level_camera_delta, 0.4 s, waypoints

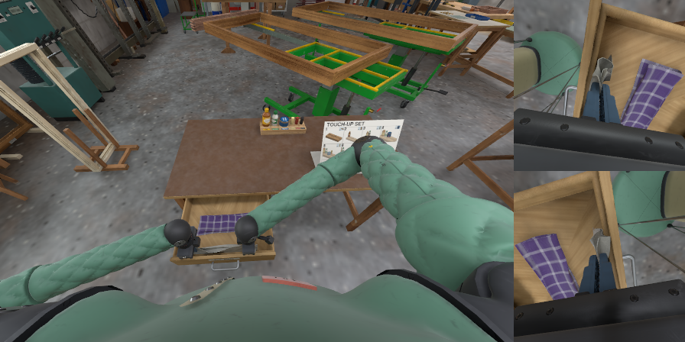R -31 798 209, 0 100 0, 5 0 -100, 3. L -269 797 195, 0 100 -1, -5 1 100, 4. Base. Head -3 52. Camera 1640, 0 79 62, 100 0 0

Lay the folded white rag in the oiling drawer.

R499556522486500500502 L499555523487500500502 B500500500
